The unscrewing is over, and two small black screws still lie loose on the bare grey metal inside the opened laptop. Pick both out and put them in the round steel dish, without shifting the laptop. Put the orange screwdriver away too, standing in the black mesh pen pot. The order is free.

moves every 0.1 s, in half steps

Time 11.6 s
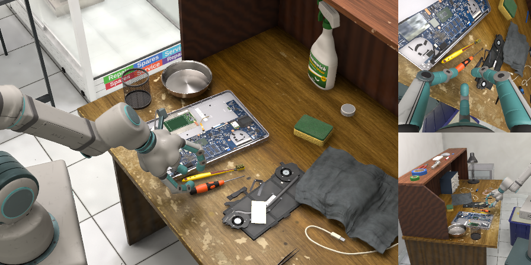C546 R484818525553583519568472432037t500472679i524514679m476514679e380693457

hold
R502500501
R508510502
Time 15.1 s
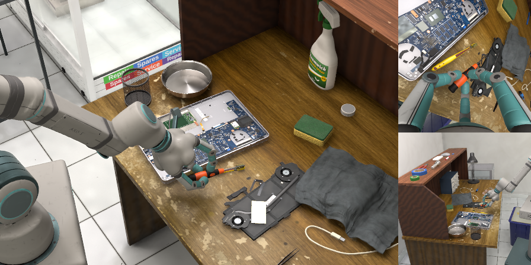C546 R492818528552584519569473433019t500482677i517509677m483511678e388692465

R497442510496500511500t500518490i479490486m522483484e516438513
R495452513494502510500t500519489i478489485m523483482
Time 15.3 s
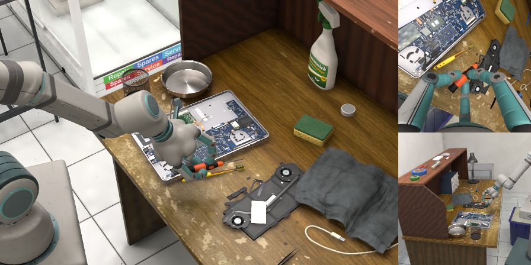C546 R492812529548586518570475433019t500482677i517509677m483511678e390685466

R492454514493502512500t500518490m523483483
R490450517494500515500
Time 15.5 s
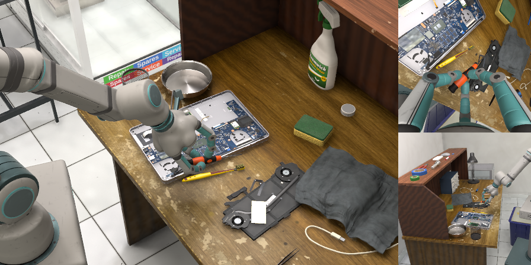C546 R491807530544588516571476434018t500482677i517509677m483511678e391680468

R483442534491500520500m523482483
R474438547490500526500
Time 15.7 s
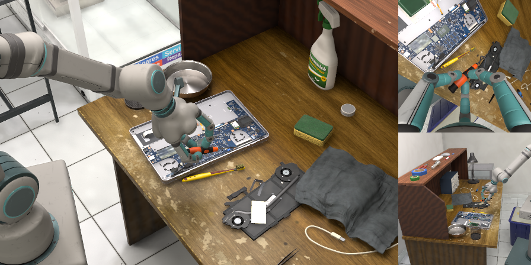C546 R489801534537592513573480434018t500482677i517509677m483511678e392676469

R464440565490500531500
R456446579489500533500
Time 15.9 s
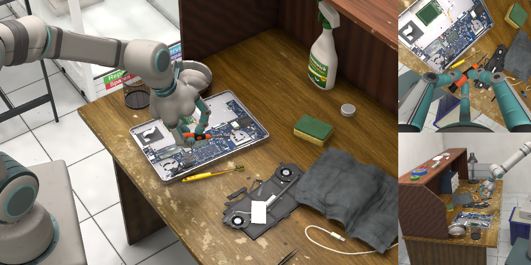C546 R484795542527596510575486435018t500482677i517509677m483511678e394674472

R451452585487500532500
R449458588489500533500
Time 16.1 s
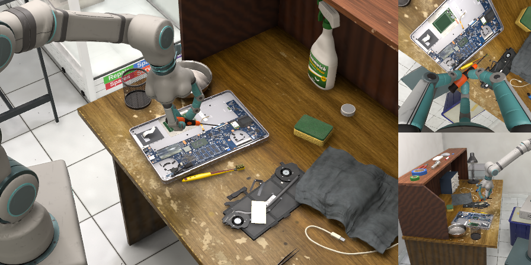C546 R478790551516599505576491435018t500482677i517509677m483511678e398674477

R449462588489500533500
R450464589489498533500
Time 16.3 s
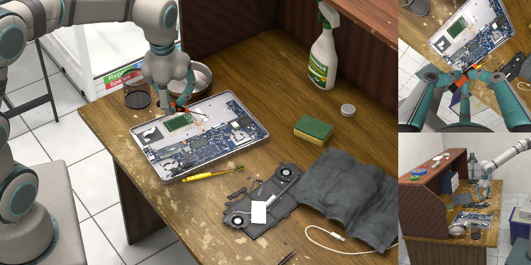C546 R472786560504600501576497436018t500482677i517509677m483511678e401674484

R450466589489500533500
R449468588489500533500
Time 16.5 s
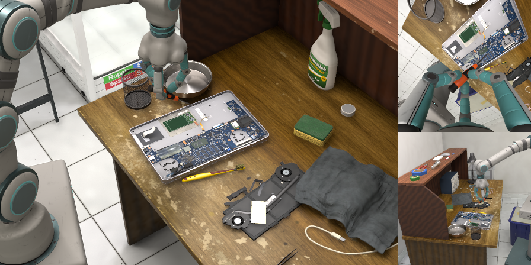C546 R467782570493600496576503435018t500482677i517509677m483511678e405677493

R448474590490500534500
R447480592490500534500i478490486m522482483
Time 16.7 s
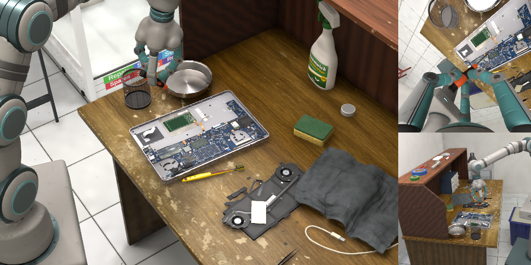C546 R461780580481598492576510435018t500482677i517509677m483511678e409680502

R449488588489500533500
R451492585490500531500
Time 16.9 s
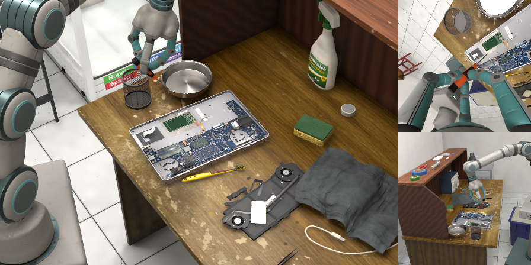C546 R455778589470595488574515435018t500482677i517509678m483511678e413686511

R452498586491500529500
R450500586493500526500
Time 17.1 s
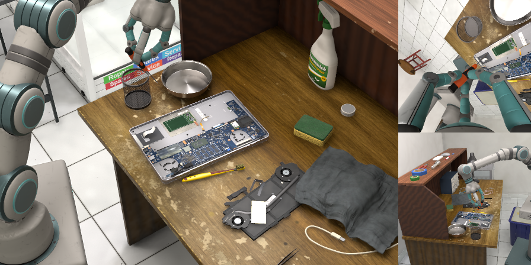C546 R449778598461591484573520434018t500482677i517509678m483511678e416693521

R450504582495502518500
R453502577499502511500
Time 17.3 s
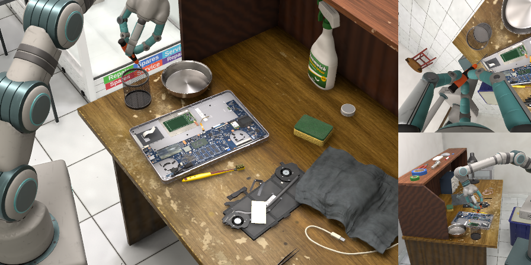C546 R443778607456588483571523433018t500482677i517509678m483511678e418700529

R463502557i479490487m521481484
R475500536
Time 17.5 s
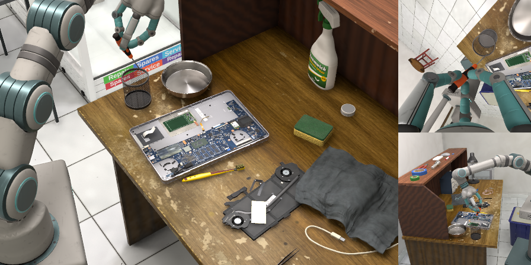C546 R440778613455587483571524433018t500482677i516509678m483511678e417705533

R488500521502500501500t500515492i483493490m518483487
R493500512t500512494i487495492m514485490
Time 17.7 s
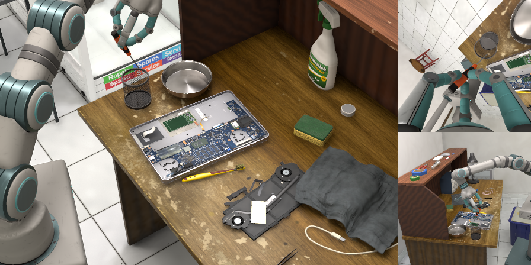C546 R439778615455587483571524434018t500482677i516509678m483511678e417706535

hold
R498498503i488495493m514486490
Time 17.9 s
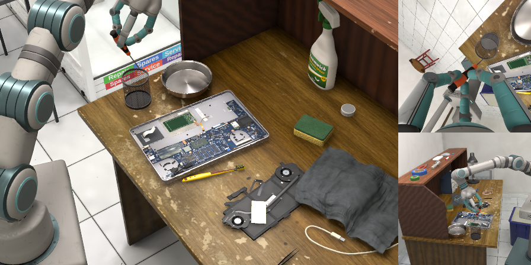C546 R438778615454587483571524434019t500481678i516510678m482510678e417707535

Ri489495493
hold
hold
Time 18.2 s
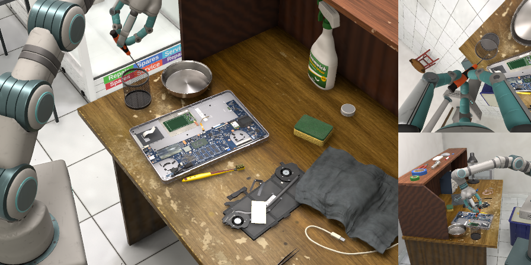C546 R438778615454587483571524434019t500481678i516510678m482510678e417707535

R499512502t499512494i490496494m513487490
R498528503502500501500
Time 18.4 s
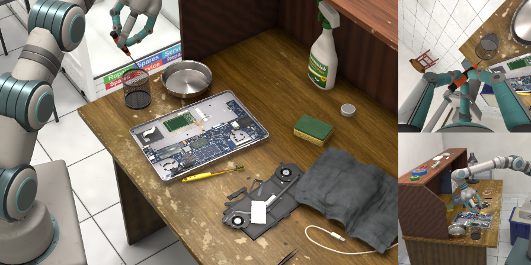C546 R438780616454587484571524434019t500482678i516510678m482511678e417707536

R501548503503498504500t499512494i490495494m514486490
R503562502504498505500t499512494
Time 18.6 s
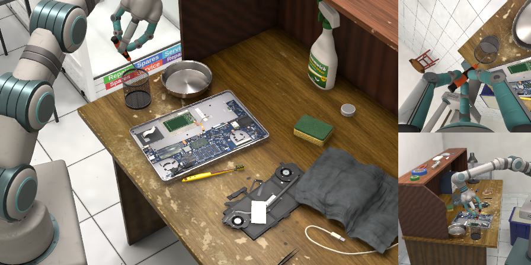C546 R438786616453587484571526435019t500482678i516510678m482511678e418709536

R503574499504498505500
R504572497504498505500t499514493i488494493m516485489
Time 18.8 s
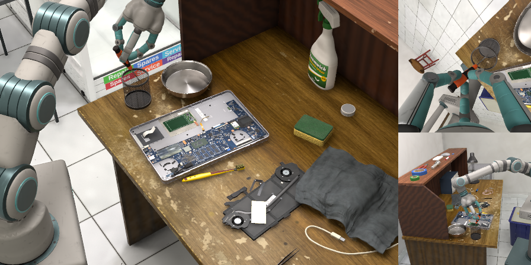C546 R439795616451586485571529436019t500482678i516510678m482511678e419711537

R504568497t499513494i489494494m515486490
R503560499
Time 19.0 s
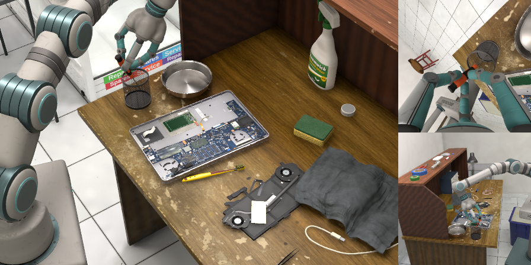C546 R439802616451586485571530436019t500482678i516510678m482511678e420714538

R501546498t499513493i490494494
R501530498t499512493i491495494
